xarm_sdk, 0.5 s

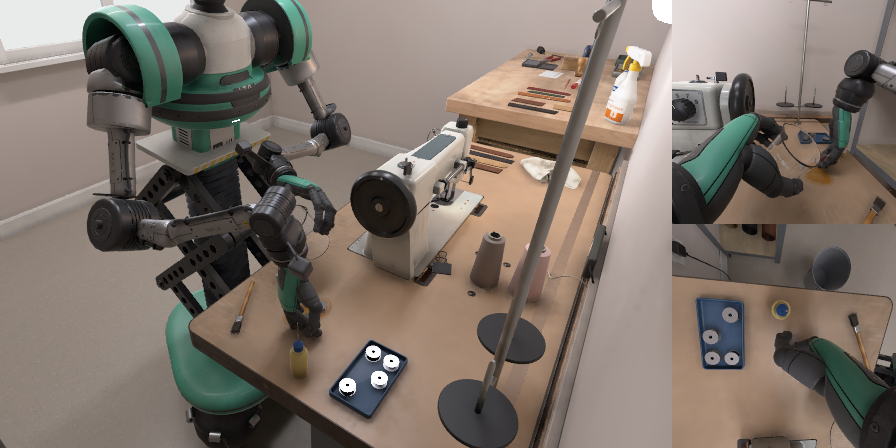R 522 -222 59, 45 65 -61, -35 -50 -79, 3, tips 52 88 74, 21 104 125, 4 108 125, -13 110 121, -29 102 103. L 384 -129 115, 48 -62 -62, -87 -25 -42, 64, tips 15 -4 124, 21 -82 125, 4 -84 125, -13 -83 122, -28 -80 109. Camera 830 -686 585, -46 70 -54, 83 56 2
right.set_servo_cartesian([521.5, -222.4, 58.6, -127.6, 0.1, -34.5])
right.set_gripper_position(24)
right.move_thumb(52.4, 87.9, 74.4)
right.move_index(21.1, 103.7, 124.9)
right.move_middle(3.9, 107.5, 124.9)
right.move_ring(-12.7, 109.8, 120.7)
right.move_little(-29.0, 102.2, 103.1)
left.set_servo_cartesian([384.5, -129.1, 115.1, -145.6, -41.6, -98.4])
left.set_gripper_position(563)
left.move_thumb(15.3, -4.4, 124.5)
left.move_index(21.0, -82.1, 125.2)
left.move_middle(4.1, -83.8, 125.2)
left.move_ring(-12.6, -83.0, 121.7)
left.move_little(-27.8, -79.8, 109.2)

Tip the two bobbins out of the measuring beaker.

right.set_servo_cartesian([513.7, -230.4, 72.2, -129.1, -0.8, -33.7])
right.set_gripper_position(85)
right.move_thumb(52.5, 87.8, 74.4)
right.move_index(21.1, 103.7, 125.2)
right.move_middle(4.9, 121.5, 120.9)
right.move_ring(-13.1, 109.4, 120.9)
right.move_little(-28.1, 102.4, 103.2)
left.set_servo_cartesian([369.6, -95.3, 106.5, -163.7, -66.5, -80.6])
left.set_gripper_position(434)
left.move_thumb(15.0, -22.3, 124.2)
left.move_index(20.9, -73.2, 124.6)
left.move_middle(4.2, -78.9, 124.5)
left.move_ring(-12.3, -79.1, 121.5)
left.move_little(-27.7, -79.7, 109.2)
